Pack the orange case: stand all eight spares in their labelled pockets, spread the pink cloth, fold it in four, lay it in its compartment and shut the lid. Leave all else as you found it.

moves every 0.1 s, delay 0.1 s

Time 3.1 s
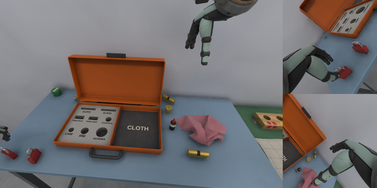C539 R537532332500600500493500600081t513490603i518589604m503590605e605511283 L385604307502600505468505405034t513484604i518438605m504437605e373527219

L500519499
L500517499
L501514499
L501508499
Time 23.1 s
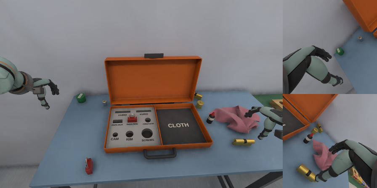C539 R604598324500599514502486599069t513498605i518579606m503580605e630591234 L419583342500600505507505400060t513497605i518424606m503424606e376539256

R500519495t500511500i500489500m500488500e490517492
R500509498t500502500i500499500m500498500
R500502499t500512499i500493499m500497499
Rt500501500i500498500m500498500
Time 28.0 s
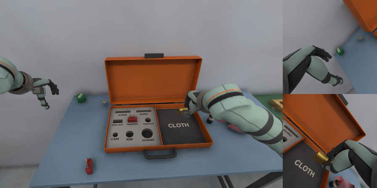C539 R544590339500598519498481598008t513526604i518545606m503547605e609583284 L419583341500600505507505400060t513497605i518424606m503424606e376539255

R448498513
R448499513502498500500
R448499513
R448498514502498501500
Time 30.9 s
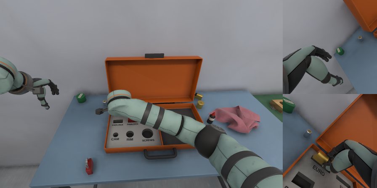C539 R482612358497598519500481598007t513526604i517544605m503547605e553585301 L419583341500600505507505400060t513497605i518424606m503424606e377539255

R502501498
R501502498
R501501499
R501503499
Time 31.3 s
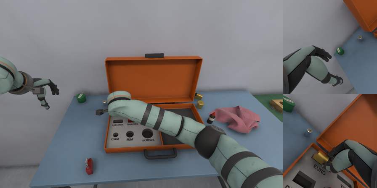C539 R482613358497598519500481598007t513526604i517544605m503547605e553585301 L419583341500600505507505400060t513497605i518424606m503424606e377539255

R501504499
R501503499
hold
hold
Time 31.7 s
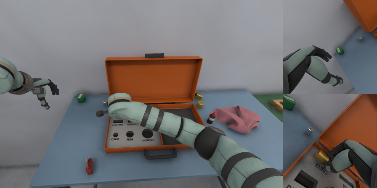C539 R482615359497598519500481598007t513526604i517544605m503547605e553586300 L419583341500600505507505400060t513497605i518424606m503424606e377539255

R501499498502500500500t501505499i500495499m500499500
R501499498503500500500t500499500i500499500m500499500
R501499498504500500500i500501500m500501500
R501499497504500501500t500498500i500501499m500502500
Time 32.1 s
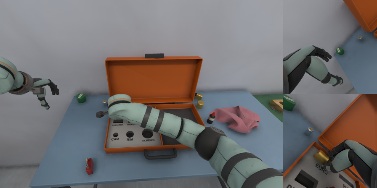C539 R482614358497598521500479598008t513526604i518545606m503547605e553586300 L419583341500600505507505400060t513497605i518424606m503424606e377539255

R501499497504500501500t500497500i500502499m500503499
R501498498503500500500t500496500i500502499m500503499
R501492499t500491501i500511500m500508500
R501483499499500500500t500491501i499512500e498491504
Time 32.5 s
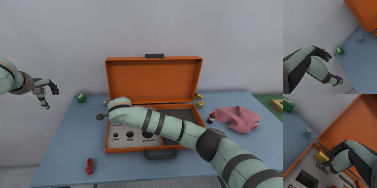C539 R482614358496596526500474597011t513525604i518548605m503550605e554588300 L419583341500600505507505400060t513497605i518424606m503424606e377539255

R501467499496500500500t500493500e495483507
R502457495494500499500t500499500i500503500m500503500e493482508
R507465478494500499500t500496500i501505500m500507500e499495503
R515480465496499500500t500491500i501510500m500512500
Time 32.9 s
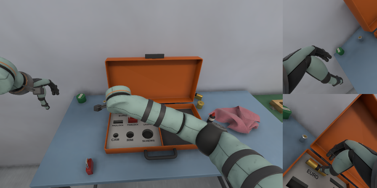C539 R482602357497598521500479598029t513516604i517559605m503557605e553582302 L419584341500600505507505400060t513497605i518424606m503424606e377539255

R533490475497499500500i500511500m500512500
R549497491t500495500
R556499500498500499500
R557499502498499499500e548502493
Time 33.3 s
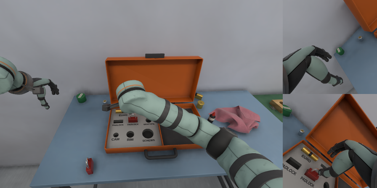C539 R495597348497599517499483599048t512509605i518569605m503569605e564588300 L419583341500600506507506400060t513497605i518424606m503424606e377539255

R557500502498499499500
R557499502498500499500
R556498502498500499500
R556499503498499499500
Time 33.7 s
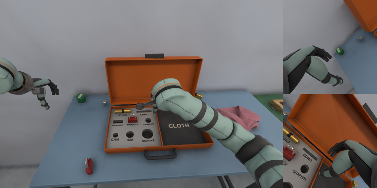C539 R519597349497599514497486599049t512509605i518570605m503570605e584589296 L419583341500600505507505400060t513497605i518424606m503424606e376539255

R556499503498499499500
R556499503498499499500
R556499503498499499500
R556498502
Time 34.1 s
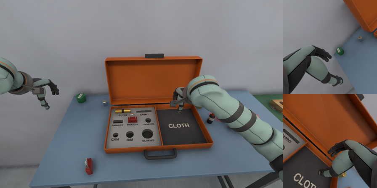C539 R544597351498599511495489599049t512509605i518570605m503570605e603587287 L419583341500600506507505400060t513497605i518424606m503424606e376539255

R555498502498500499500
R554499505
R548499516498499499500
R539499528498499499500
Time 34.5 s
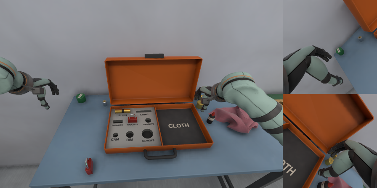C539 R568597353499600509494491599049t512509605i518570605m503570605e617583276 L419583341500600506507506400060t513497605i518424606m503424606e376539255

R521502540498499499500e483501521
R504507545
R497516533
R497521515
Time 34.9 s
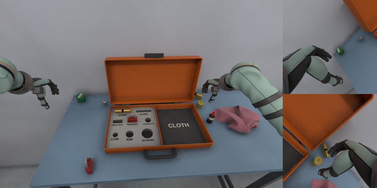C539 R578599369499600505493495600049t512509605i518570605m503570605e612582282 L419583341500600505507505400060t513497605i518424606m503424606e376539255

R498515503
hold
hold
hold
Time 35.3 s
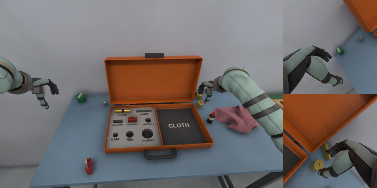C539 R578605373500600505493495600049t512509605i518570605m503570605e609584283 L419583341500600506507506400060t513497605i518424606m503424606e376539255

hold
hold
R499498499
R499498499
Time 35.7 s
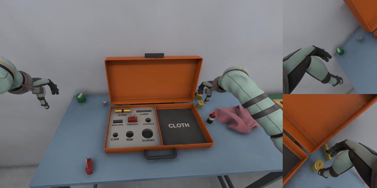C540 R578605373500600505493495600049t512509605i518570605m503570605e609584283 L419583341500600505507505400060t513497605i518424606m503424606e376539255

R499499499
hold
hold
hold
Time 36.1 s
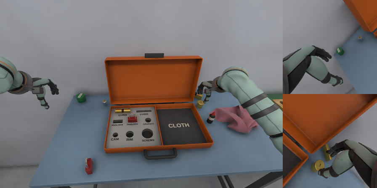C540 R577605373500600506493494600049t512509605i518570605m503570605e609585283 L419583341500600505507505400060t513497605i518424606m503424606e376539255

Re502493501
Re510480501
Re514472501
Re513470502
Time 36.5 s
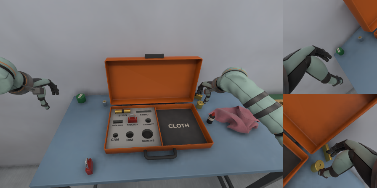C539 R577606374500600506493494600049t512509605i518570605m503570605e611581283 L419583341500600505507505400060t513497605i518424606m503424606e376539255

Re510470502
Re507471502
Re504477502
hold
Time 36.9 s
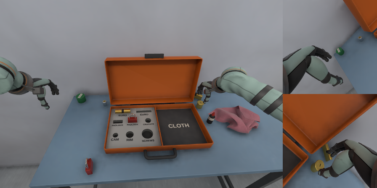C539 R577606374500600506493494600049t512509605i518570605m503570605e616568283 L419583341500600505507505400060t513497605i518424606m503424606e376539255

hold
hold
R501509499
R502520499499499500500
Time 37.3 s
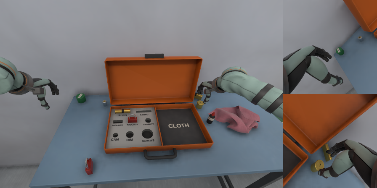C539 R577606374500600506493494600049t512509605i518570605m503570605e617565284 L419583341500600505507505400060t513497605i518424606m503424606e376539255

R501522499
R500519499500500500500
R500511499
hold
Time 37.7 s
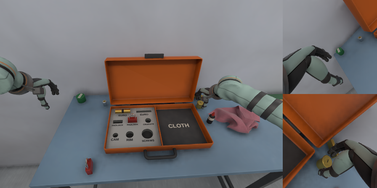C539 R578616374500600505492495600049t512509605i518570605m503570605e616569283 L419583341500600505507505400060t513497605i518424606m503424606e376539255

hold
Rt500503500i500497500m500497500
Rt500506500i500495500m500495500
Ri500495500
Ri500495500m500495500
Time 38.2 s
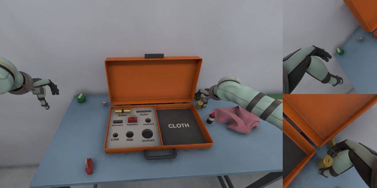C539 R578616374500600505492495600042t513512605i518567605m503567605e616570283 L419583341500600505507505400060t513497605i518424606m503424606e376539255

Rt500504500i500495500m500495500
Rt500504500i500495500m500495500
Rt500504500i500495500m500495500
Rt500505500i500495500m500495500
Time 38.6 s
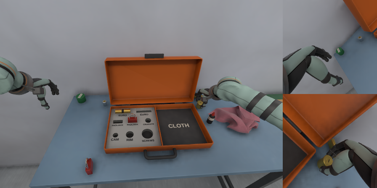C539 R578616374500600505492495600032t513517605i517561605m503561605e616570283 L419583341500600505507505400060t513497605i518424606m503424606e376539255

Rt500505500i500495500m500495500
Rt500500499i500495500m500495500
Rt500499500i500499500m500495500
Rt500502500m500499500
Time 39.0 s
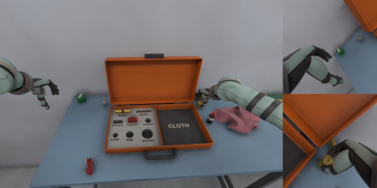C539 R578616374500600505492495600025t513518605i518557606m503556605e616570283 L419583341500600505507505400060t513497605i518424606m503424606e376539255

Rt501509499i500498499
Rt501514497i500494498m500499499
R500496499t501511498
R500485499i500493499m500496499
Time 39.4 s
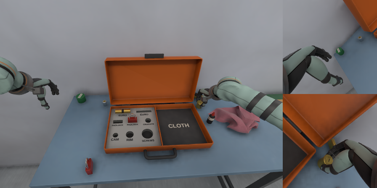C539 R578616374500600505492495600023t513521604i518557605m503556606e616570283 L419583341500600505507505400060t513497605i518424606m503424606e376539255

R500472497t500509498
R501464489t500510498
R499464479t500512497i499492498m501496498
R487477471t501513497i499491497
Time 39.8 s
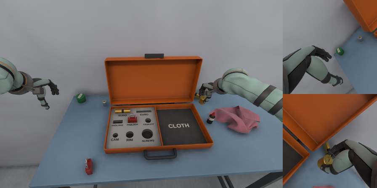C539 R578604371500600505492495600023t513521605i518556606m503556606e618565282 L419583341500600505507505400060t513497605i518424606m503424606e376539255

R473491467
R462497471
R455498477i500492498
R451499480
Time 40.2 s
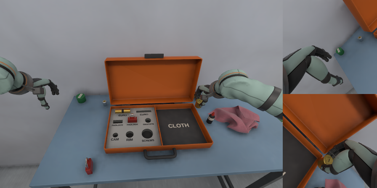C539 R565601359500600505492495600023t513521605i518556605m504555605e621561280 L419583341500600505507505400060t513497605i518424606m503424606e376539255

R451499480
R452498480
R452498480
R452498480
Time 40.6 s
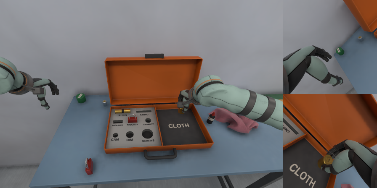C539 R544601350500600505492495600023t513521605i518556605m504556605e613564288 L419583341500600505507505400060t513497605i518424606m503424606e376539255

R452498480
R453498480
R453498480
R452498480
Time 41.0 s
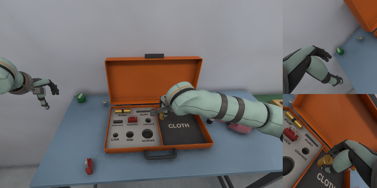C539 R523601341500600505492495600023t513521605i518556605m504556605e600566297 L419583341500600505507505400060t513497605i518424606m503424606e376539255

R453498480
R453498480
R455499481
R463504484
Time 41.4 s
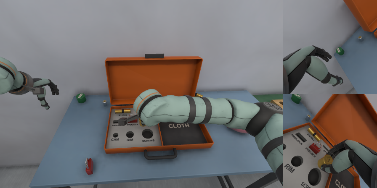C539 R502601333500600505492495600023t513521605i518556605m504556605e581566305 L419583341500600505507505400060t513497605i518424606m503424606e376539255

R473511488
R485516492
R495517496
R500510498
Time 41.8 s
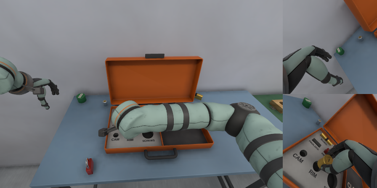C539 R492607329500600505492495600023t513521605i518556605m504556605e569568307 L419584341500600505507505400060t513497605i518424606m503424606e377539255

hold
Rt503513497
hold
hold
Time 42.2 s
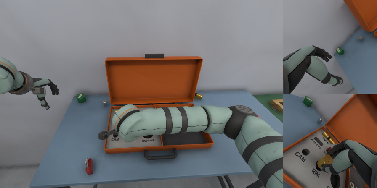C539 R491609329500600505492495600023t513521605i518556605m504556605e568570307 L419583341500600505507505400060t513497605i518424606m503424606e377539255

hold
R502498499
R503498499
hold
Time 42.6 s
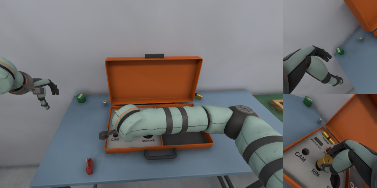C539 R491609329500600505492495600023t514521605i518556605m504555605e568570307 L419584341500600505507505400060t513497605i518424606m503424606e377539255

hold
Rt500513497m500496499
hold
R501499499
R502500498499500502500
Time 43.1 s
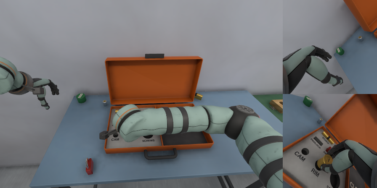C539 R492609329500600505492495600023t514521605i518556605m504555605e569570307 L419584341500600505507505400060t513497605i518424606m503424606e377539255

R502500498
R502499498499500501500
R501499499
R501500499
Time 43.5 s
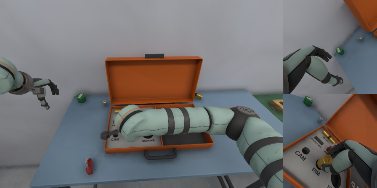C539 R492610328498600503492497600023t513521605i518556605m504556605e570571306 L419583341500600505507505400060t513497605i518424606m503424606e377539255

R501501499
R501501499
R501501499
R501502499
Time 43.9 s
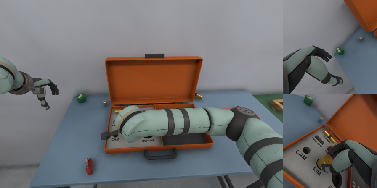C539 R492611328498600503492497600023t513521605i518556605m504556605e570572306 L419584341500600505507505400060t513497605i518424606m503424606e377539255

R501503498
R501505498
R501505499
hold
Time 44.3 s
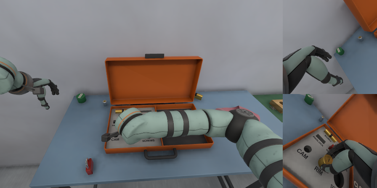C539 R492613328498600503492497600023t513521605i518556605m504556605e570573306 L419583341500600505507505400060t513497605i518424606m503424606e377539255

hold
hold
Rt500507499i499496499m500498499
Rt500501500i500499500m500499500
Rt500499500i500501500m500501500
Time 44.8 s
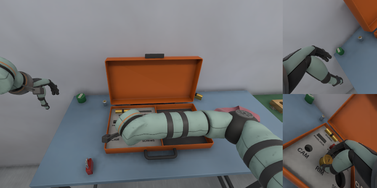C539 R492614328498600503492497600023t513521605i518556605m504556605e570574305 L419583341500600505507505400060t513497605i518424606m503424606e377539255

Rt500499500i500502500m500502500
Rt500498500i500502500m500503500
Rt500498500i500503500m500503500
Rt500493499i500507500m500508500
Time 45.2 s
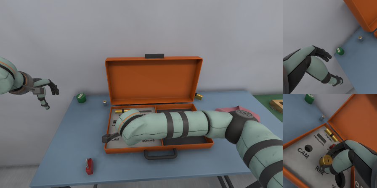C539 R492614328498600503492497600027t513518605i518558606m503557605e570574305 L419583341500600505507505400060t513497605i518424606m503424606e377539255

Rt500495500
hold
hold
Rt500501500
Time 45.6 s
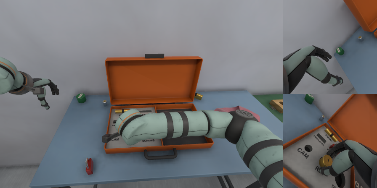C539 R492614328498600503492497600039t513513605i518565606m503565606e570574305 L419584341500600505507505400060t513497605i518424606m503424606e377539255

hold
R503492499
R506479500
R517476504501502501500t500503500i500498500m500499500
R535484510502506503500t500508499i500495499m500497499
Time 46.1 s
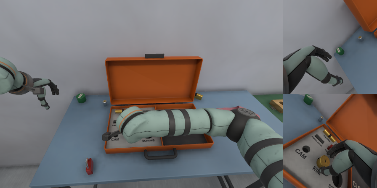C539 R493610329498600503492497600039t513514605i518565606m503565606e571572306 L419584341500600505507505400060t513497605i518424606m503424606e377539255

R548492513502508503500t500503500i500498500m500499500
R552496514502508503500t500499500m500499500
R551497515502508503500
R550497515502508503500
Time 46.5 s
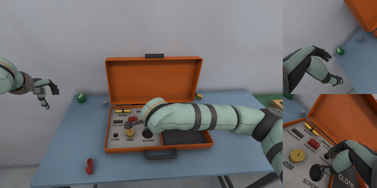C539 R508606334494600506501494600032t513518604i518562605m503564605e588569302 L419583341500600506507505400060t513497605i518424606m503424606e377539255

R550498515503509503500
R551498514503509502500
R552497515502508502500
R551497515502508503500
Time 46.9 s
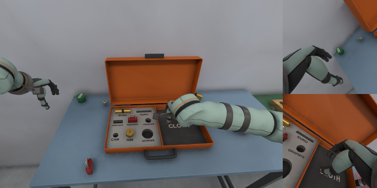C539 R533606342490599511516490598035t513516605i518563606m503564605e606568293 L419583341500600505507505400060t513497605i518424606m503424606e376539255

R550497515503508503500
R550497515503508503500
R551497515502508503500
R551497515502509503500
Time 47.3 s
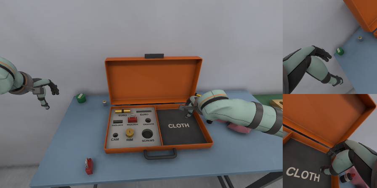C539 R555605349487598516528488595035t513515605i518563606m503564605e619564282 L419583341500600506507505400060t513497605i518424606m503424606e376539255

R546497520503509503500
R541498528503509503500e503496496
R531498537503510503500
R517498545503510503500
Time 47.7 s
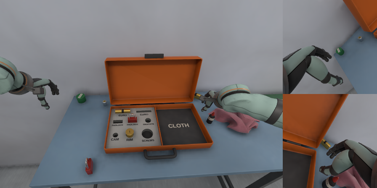C539 R575604360484597521541487590035t513515605i518563606m503564605e625560275 L419583342500600506507506400060t513497605i518424606m503424606e376539256

R505499550503509503500
R498498551503508503500
R495501544503507502500
R495507531502505501500
